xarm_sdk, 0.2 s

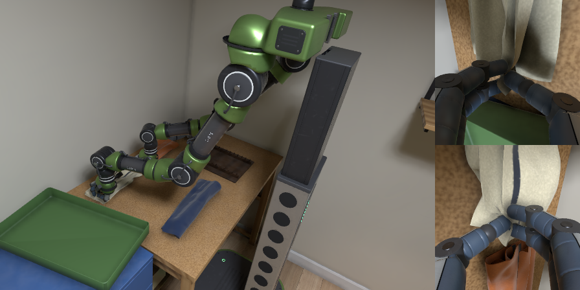R 620 79 36, 56 10 -82, 81 15 57, 0, tips 0 -5 142, 12 8 145, -12 7 144. L 620 315 36, 56 -5 -83, -82 7 -56, 0, tips 0 4 141, 12 -8 145, -12 -7 144. Base. Camera -210 935 939, 37 -77 -52, -86 -50 13
right.set_servo_cartesian([620.2, 78.6, 35.9, 145.6, -0.1, 100.3])
right.set_gripper_position(0)
right.move_thumb(0.0, -5.3, 141.8)
right.move_index(11.5, 8.0, 145.0)
right.move_middle(-11.5, 7.3, 144.3)
left.set_servo_cartesian([619.9, 315.0, 35.6, -145.8, 0.1, -95.0])
left.set_gripper_position(0)
left.move_thumb(0.0, 4.4, 140.9)
left.move_index(11.5, -7.8, 144.5)
left.move_middle(-11.5, -7.4, 143.8)
base.move(0.0, 0.0, 0.0)

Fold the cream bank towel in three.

right.set_servo_cartesian([619.1, 78.6, 34.8, 145.6, 0.0, 100.3])
right.move_thumb(0.0, 9.5, 133.9)
right.move_index(11.5, -5.9, 138.5)
right.move_middle(-11.5, -3.9, 138.7)
left.set_servo_cartesian([613.0, 315.3, 33.9, -145.2, 0.0, -95.0])
left.move_thumb(0.0, -8.5, 133.8)
left.move_index(11.5, 4.3, 138.6)
left.move_middle(-11.5, 3.2, 138.9)
base.move(0.1, -0.1, 0.0)
